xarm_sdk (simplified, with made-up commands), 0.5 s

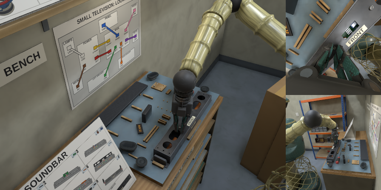R 626 -82 97, 0 0 -100, -100 -3 0, 15. Base. Camera 631 727 897, 15 -77 -62, -98 -18 -1
arm.set_servo_cartesian([626.5, -81.8, 96.6, 179.8, 0.2, -88.3])
arm.set_gripper_position(111)
base.move(0.0, 0.0, 0.0)

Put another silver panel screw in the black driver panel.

arm.set_servo_cartesian([656.2, -158.5, 107.0, 179.8, 0.3, -56.9])
base.move(0.1, 0.0, 0.0)
